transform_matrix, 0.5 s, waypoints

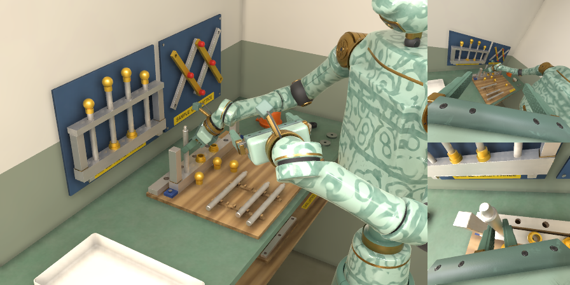R 516 -454 154, 64 -31 -71, -45 -90 -1, 18. L 483 203 564, -4 -98 -19, -98 0 20, 110. Base. Camera 806 1083 1057, -21 -84 -49, -97 25 0
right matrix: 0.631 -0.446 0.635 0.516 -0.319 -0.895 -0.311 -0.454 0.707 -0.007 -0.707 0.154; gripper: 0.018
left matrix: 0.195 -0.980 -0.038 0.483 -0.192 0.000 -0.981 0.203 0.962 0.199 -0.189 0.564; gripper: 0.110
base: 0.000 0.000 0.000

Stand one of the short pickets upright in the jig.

right matrix: 0.632 -0.446 0.635 0.516 -0.320 -0.895 -0.310 -0.454 0.706 -0.007 -0.708 0.153; gripper: 0.034
left matrix: 0.195 -0.980 -0.038 0.483 -0.192 0.000 -0.981 0.203 0.962 0.199 -0.189 0.565
